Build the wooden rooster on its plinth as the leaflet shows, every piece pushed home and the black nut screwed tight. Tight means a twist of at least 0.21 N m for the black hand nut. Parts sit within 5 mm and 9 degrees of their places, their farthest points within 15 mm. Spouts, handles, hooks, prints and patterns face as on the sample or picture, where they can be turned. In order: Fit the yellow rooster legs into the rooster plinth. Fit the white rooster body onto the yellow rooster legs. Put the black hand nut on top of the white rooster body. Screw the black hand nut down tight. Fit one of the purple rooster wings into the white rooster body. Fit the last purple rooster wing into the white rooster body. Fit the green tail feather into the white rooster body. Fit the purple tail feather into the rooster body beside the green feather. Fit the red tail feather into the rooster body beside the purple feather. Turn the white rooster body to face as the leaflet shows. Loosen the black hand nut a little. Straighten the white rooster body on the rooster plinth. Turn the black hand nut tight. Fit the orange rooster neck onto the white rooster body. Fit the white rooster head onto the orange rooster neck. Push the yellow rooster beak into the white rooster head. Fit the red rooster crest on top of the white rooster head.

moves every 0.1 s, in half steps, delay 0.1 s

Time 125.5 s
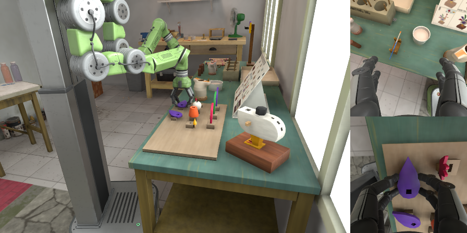C525 R510616540499600500597500474036t519474646i518526646m482529646r482471646e458547483 L515576639557582501503500400126t518574647i518426647m482426647r482574647e447564580

R507438476510510501500
R514426457516516505500e492488458
R521418441522520507500e489502449 Le500498502
R522418431526524507500e489512447 Le500496500
R524420429528526506500
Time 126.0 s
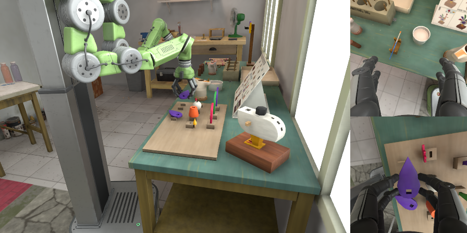C525 R513599531498599513593507463036t518474645i518526646m482529646r482471646e456544476 L515576639557582501502500400126t518574647i518426647m482426647r482574647e447564580

R524424429526526507500
R524428429526526507500
R524434429526526507500
R524440429528524506500
R524444427528524506500
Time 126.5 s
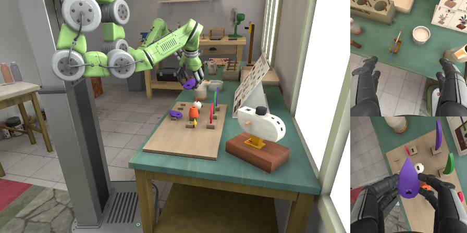C525 R520580514499592538581523446036t518474645i518526646m482529646r482471646e453545463 L515576639557582501503500400126t518574647i518426647m482426647r482574647e447564580

R522450427526524507500
R522454429526526507500
R522460431526526507500
R522466431528526506500
R522472431528524506500
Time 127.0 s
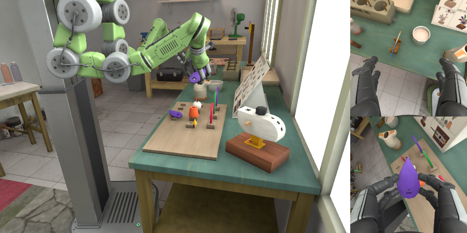C525 R526567496505580560566542438036t518474645i518526646m482529646r482471646e452547455 L515576639557582501503500400126t518574647i518426647m482426647r482574647e447564580

R522478431528524506500
R522486429526526507500
R522492429526526507500
R522498431528526506500
R522502431528526506500
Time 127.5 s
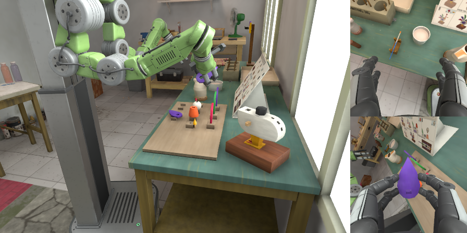C525 R533563479516563576548562438036t518474645i518526646m482529646r482471646e452547448 L515576639557582501503500400126t518574647i518426647m482426647r482574647e447564580

R520508431528526504500
R520512431526526505500
R520516433526526507500
R522518433528526506500
R522522433528526504500
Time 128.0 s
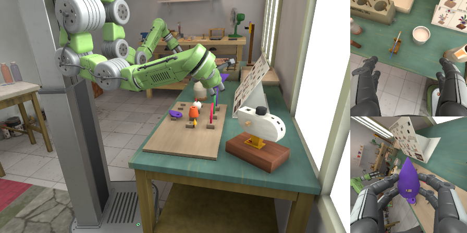C525 R540565461532544584530579447036t518474645i518526646m482529646r482471646e451550443 L515576639557582501503500400126t518574647i518426647m482426647r482574647e447564580

R520526431526526505500t500513496i499480493m499476492
R520530431526526507500
R520532433526526507500
R520538435528526504500
R520542435528526504500
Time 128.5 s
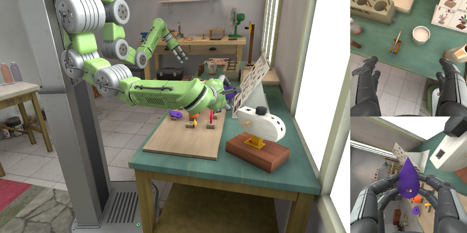C525 R546572443549525583515592463036t518474645i518526646m482529646r482471646e453554437 L515576639557582501503500400126t518574647i518426647m482426647r482574647e447564580

R520546433526526507500
R520548435526526507500
R521550439526526507500
R523550445524524505500
R523546451522522505500
